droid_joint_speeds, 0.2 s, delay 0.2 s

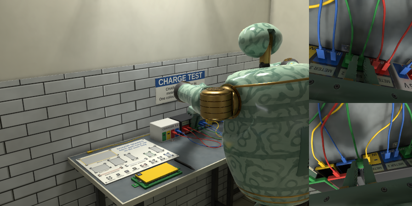R joints 112 47 -115 102 -125 66 -144, 592 -239 94, 40 5 -91, -14 99 0, 15. L joints 98 -10 -104 51 -123 86 -133, 607 -66 54, 26 4 -97, -13 99 0, 16. Torso joints 260. Base. Camera -650 896 604, 84 -48 -26, -50 -87 -3

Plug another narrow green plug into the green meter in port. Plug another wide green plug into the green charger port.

[0.00, -0.01, 0.00, -0.02, 0.01, 0.00, -0.01, 1.00, 0.31, 0.42, -0.03, 0.59, -0.05, 0.28, 0.58, 0.86, 0.000, 0.000, 0.000, 0.00]
